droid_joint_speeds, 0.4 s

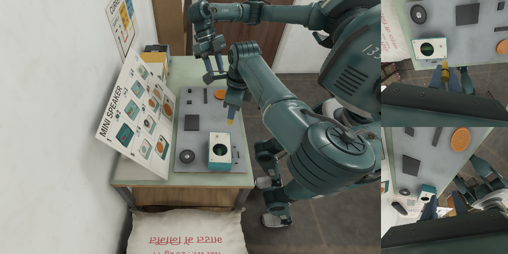R joints 76 37 -63 86 -73 102 102, 457 -133 1021, -31 39 -87, -77 -64 -1, 37. L joints 101 25 -96 105 -81 86 60, 414 53 1002, 1 0 -100, -31 -95 0, 16. Torso joints 400. Base. Camera 517 496 1489, 5 -62 -78, -100 -4 -3

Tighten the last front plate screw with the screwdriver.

[0.00, 0.00, 0.00, 0.00, 0.00, 0.00, 0.00, 0.67, 0.11, -0.02, -0.13, 0.01, 0.08, -0.11, 2.21, 1.00, 0.001, 0.000, 0.000, 0.000]
